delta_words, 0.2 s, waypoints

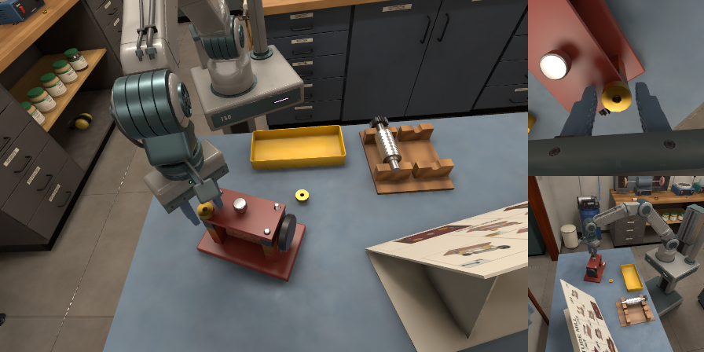R -155 412 268, -1 100 -1, -76 -1 -65, 39. Camera 548, -10 77 63, 99 12 0

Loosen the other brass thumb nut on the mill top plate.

R right 0 cw 29
